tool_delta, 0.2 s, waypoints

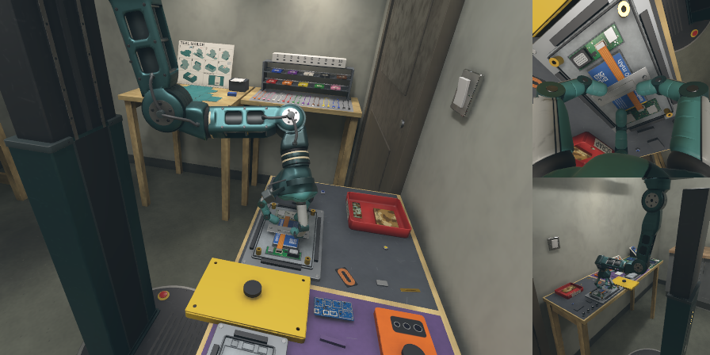R 79 427 552, -3 100 0, -31 0 95, 47, tips 0 -30 136, 27 16 137, -28 16 137. Base. Camera 1305, 3 48 88, 100 -6 0

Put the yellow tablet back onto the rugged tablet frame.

R500500495501497500499i500499500m501499500 B500500500
